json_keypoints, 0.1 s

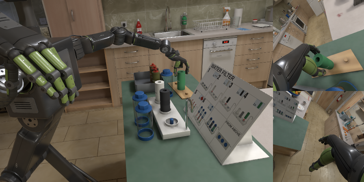R 309 -382 462, 0 0 -100, 100 0 0, 96, tips 15 -12 123, 21 106 124, 4 106 125, -13 107 122, -28 104 102. L 559 613 122, 2 -1 -100, -82 -58 -1, 68, tips 15 -6 125, 24 -88 125, 6 -88 125, -10 -40 66, -22 -39 60. Base. Camera 543 -652 595, -21 88 -42, 98 19 -9
{"right": {"points": [309.6, -381.6, 582.4, 251.4, -381.5, 462.5, 367.4, -381.5, 462.3], "thumb": [14.9, -12.0, 123.1], "index": [21.1, 105.6, 124.2], "middle": [3.9, 106.3, 125.3], "ring": [-12.5, 106.7, 121.6], "little": [-28.2, 104.4, 102.2]}, "left": {"points": [557.0, 614.0, 242.0, 523.3, 588.0, 121.6, 595.0, 638.5, 122.5], "thumb": [14.8, -5.6, 124.6], "index": [23.8, -88.2, 125.5], "middle": [6.4, -88.4, 125.3], "ring": [-9.7, -40.1, 66.3], "little": [-21.7, -39.4, 59.8]}, "base": [0.0, 0.0, 0.000]}

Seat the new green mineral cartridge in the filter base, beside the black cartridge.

{"right": {"points": [309.4, -381.6, 582.5, 251.3, -381.5, 462.5, 367.3, -381.5, 462.4]}, "left": {"points": [556.6, 614.1, 241.6, 523.2, 588.3, 121.2, 594.1, 638.3, 122.1], "thumb": [14.9, -7.4, 124.6], "index": [23.8, -85.8, 125.5], "middle": [6.4, -86.0, 125.3], "ring": [-9.7, -40.9, 65.6], "little": [-21.5, -39.4, 59.9]}}
